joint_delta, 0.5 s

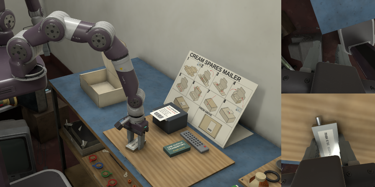R joints 41 57 30 73 0 20 -59, 377 -461 781, 0 0 -100, 31 -95 0, 43. L joints 31 -6 59 112 31 13 -89, 287 296 942, 11 -7 -99, -46 -89 1, 36. Torso joints 767. Base. Camera -222 -1404 1673, 48 72 -50, 84 -55 1

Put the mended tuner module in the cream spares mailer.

R471334502616498549541490 B500500500
